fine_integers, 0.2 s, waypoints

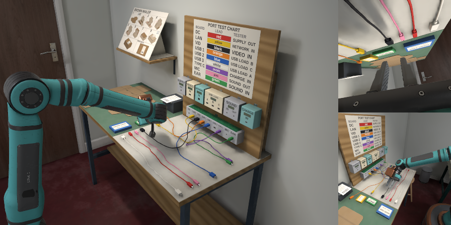R 722 128 89, 21 78 -59, -97 26 0, 25. Base. Camera -30 -951 781, 58 68 -44, 76 -65 -1
72220,12759,8871,-14031,18252,7084,2481,0,0,0

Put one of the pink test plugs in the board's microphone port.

70340,14172,7804,-15383,17293,7999,2480,-25,-35,-1
